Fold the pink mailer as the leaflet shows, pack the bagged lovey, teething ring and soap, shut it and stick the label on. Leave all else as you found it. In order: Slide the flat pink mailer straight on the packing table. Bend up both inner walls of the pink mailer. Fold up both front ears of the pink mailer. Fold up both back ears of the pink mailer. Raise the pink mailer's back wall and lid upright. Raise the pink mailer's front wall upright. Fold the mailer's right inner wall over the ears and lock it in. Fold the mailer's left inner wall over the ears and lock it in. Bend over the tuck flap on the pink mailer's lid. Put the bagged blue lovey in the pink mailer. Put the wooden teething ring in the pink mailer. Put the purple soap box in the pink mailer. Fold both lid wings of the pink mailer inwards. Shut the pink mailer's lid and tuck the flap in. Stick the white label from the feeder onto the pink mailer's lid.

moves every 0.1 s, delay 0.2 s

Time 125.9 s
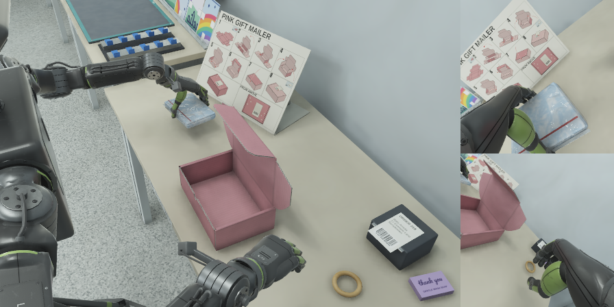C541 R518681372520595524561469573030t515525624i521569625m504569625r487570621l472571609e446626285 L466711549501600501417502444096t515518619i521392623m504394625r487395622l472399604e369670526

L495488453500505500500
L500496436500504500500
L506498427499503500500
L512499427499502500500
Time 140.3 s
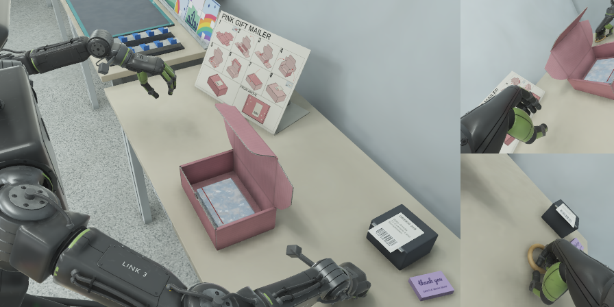C541 R561734389500600500573500568003t517533606i519558607m506544574r490540566l479539560e488655332 L448680528531595500405531500031t515476625i521431625m504430626r488430622l472428609e336659523

Rm500500497r500500497l501501497
Rt501504499m500500497r500500497
R499500499i500496499m500500497r500500497l500500498
Rm500500497r500500497l500500498
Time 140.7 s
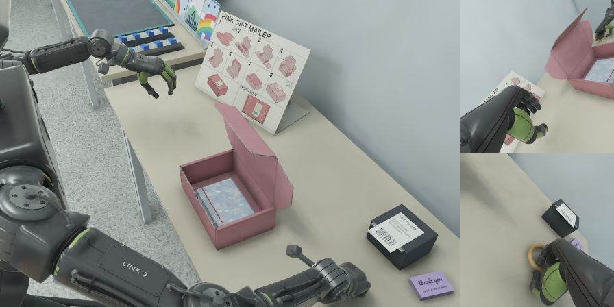C541 R561734389500600500573500568002t518534606i519557607m506544570r490540562l479540556e488655332 L448680528531595500405531500031t515476625i521431625m504430626r488430622l472428609e336659523

R499499499
R499498499t501505498i501496498m500500497r500501498l500501498
R499496499
R499491499t500505498m500500497r499501498l500501498
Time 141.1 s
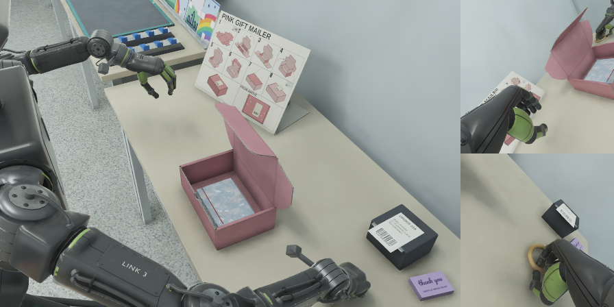C541 R561734389500600500573500568002t518534606i518557608m506544567r491540559l479540554e487654332 L448680528531595500405531500031t515476625i521431625m504430626r488430622l472428609e336659523

R499486500
R499480500
R499475499m500501499r500502499l500501499
R499471499
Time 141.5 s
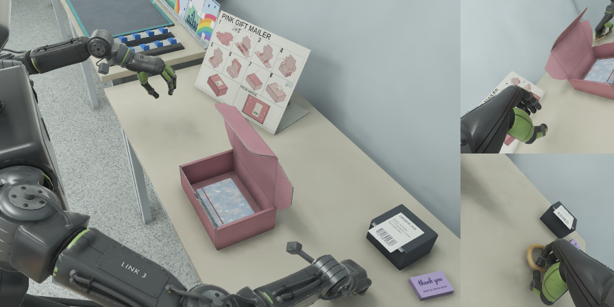C541 R561730389500600500573500568001t517535606i519557608m506544563r490541557l478541551e488653331 L448680528531595500405531500031t515476625i521431625m504430626r488430622l472428609e336659523

R499472500
R499482500
hold
hold
